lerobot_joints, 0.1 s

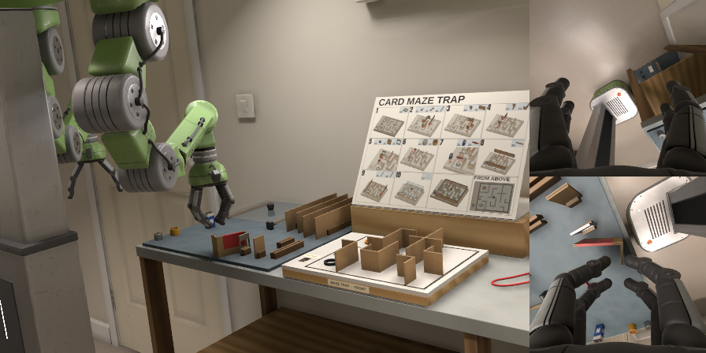R joints -27 -43 69 82 126 139 -2, 341 -65 96, 0 -1 -100, -92 40 -1, 17, tips 18 -16 146, 18 16 146, -18 17 146, -18 -17 147. L joints 46 -27 77 60 123 144 -136, 341 468 137, 0 0 -100, 83 -55 0, 126, tips 18 74 147, 18 -74 147, -18 -74 147, -18 74 147. Torso joints 778. Base. Camera -624 -1189 462, 71 68 -18, 68 -73 -10
{"right_j1.pos": -27.4, "right_j2.pos": -43.0, "right_j3.pos": 68.9, "right_j4.pos": 82.4, "right_j5.pos": 126.1, "right_j6.pos": 139.0, "right_j7.pos": -2.2, "right_grip.pos": 13, "right_thumb_x.pos": 18.5, "right_thumb_y.pos": -16.3, "right_thumb_z.pos": 146.2, "right_index_x.pos": 18.4, "right_index_y.pos": 16.3, "right_index_z.pos": 146.4, "right_middle_x.pos": -18.4, "right_middle_y.pos": 16.6, "right_middle_z.pos": 146.3, "right_ring_x.pos": -18.4, "right_ring_y.pos": -16.7, "right_ring_z.pos": 146.6, "left_j1.pos": 45.9, "left_j2.pos": -26.9, "left_j3.pos": 77.2, "left_j4.pos": 60.4, "left_j5.pos": 123.2, "left_j6.pos": 143.6, "left_j7.pos": -136.2, "left_grip.pos": 100, "left_thumb_x.pos": 18.4, "left_thumb_y.pos": 74.0, "left_thumb_z.pos": 146.6, "left_index_x.pos": 18.4, "left_index_y.pos": -74.1, "left_index_z.pos": 146.5, "left_middle_x.pos": -18.4, "left_middle_y.pos": -74.1, "left_middle_z.pos": 146.5, "left_ring_x.pos": -18.4, "left_ring_y.pos": 74.1, "left_ring_z.pos": 146.5, "t1.pos": 778.5, "forward.pos": 0.0, "left.pos": 0.0, "turn_left.pos": 0.0}

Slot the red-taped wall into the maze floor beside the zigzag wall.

{"right_j1.pos": -28.4, "right_j2.pos": -41.9, "right_j3.pos": 65.5, "right_j4.pos": 83.1, "right_j5.pos": 128.8, "right_j6.pos": 136.2, "right_j7.pos": -0.1, "right_grip.pos": 13, "right_thumb_x.pos": 18.5, "right_thumb_y.pos": -16.4, "right_thumb_z.pos": 146.2, "right_index_x.pos": 18.4, "right_index_y.pos": 16.3, "right_index_z.pos": 146.4, "right_middle_x.pos": -18.4, "right_middle_y.pos": 16.7, "right_middle_z.pos": 146.3, "right_ring_x.pos": -18.4, "right_ring_y.pos": -16.8, "right_ring_z.pos": 146.6, "left_j1.pos": 45.9, "left_j2.pos": -27.0, "left_j3.pos": 77.2, "left_j4.pos": 60.4, "left_j5.pos": 123.3, "left_j6.pos": 143.6, "left_j7.pos": -136.2, "left_grip.pos": 100, "left_thumb_x.pos": 18.4, "left_thumb_y.pos": 74.0, "left_thumb_z.pos": 146.6, "left_index_x.pos": 18.4, "left_index_y.pos": -74.1, "left_index_z.pos": 146.5, "left_middle_x.pos": -18.4, "left_middle_y.pos": -74.1, "left_middle_z.pos": 146.5, "left_ring_x.pos": -18.4, "left_ring_y.pos": 74.1, "left_ring_z.pos": 146.5, "t1.pos": 778.5, "forward.pos": 0.0, "left.pos": 0.0, "turn_left.pos": 0.0}
